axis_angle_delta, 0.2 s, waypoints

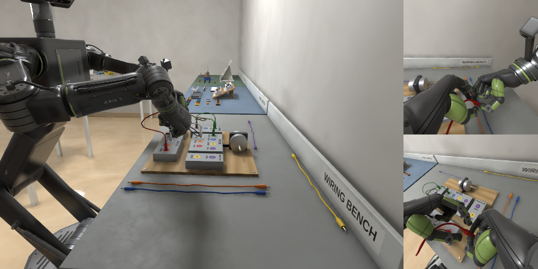R 516 -208 165, -49 55 -67, 87 31 -38, 1, tips 18 35 106, 19 56 108, 7 45 62, -10 43 56, -22 42 51. L 521 -189 194, 6 -70 -71, -100 -4 -5, 23, tips 15 -28 124, 24 -66 125, 6 -66 125, -10 -40 66, -22 -39 60. Base. Camera 668 -950 407, -6 94 -33, 100 7 0

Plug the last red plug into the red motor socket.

right position: 0.1 0.1 0.2; rotation: 0.83 0.31 -0.46 0.6; gripper: 0.0; thumb: 0.1 0.9 -0.4; index: 0.2 -0.9 -0.5; middle: 0.0 -0.1 0.1; ring: 0.0 0.0 0.0; little: 0.0 0.0 0.0
left position: 0.0 0.0 -0.1; rotation: 0.97 -0.26 0.02 0.1; gripper: 2.3; thumb: 0.0 0.0 0.0; index: 0.0 0.0 0.0; middle: 0.0 0.0 0.0; ring: 0.0 0.0 -0.1; little: 0.0 0.0 -0.1
base: 0.0 0.0 0.0
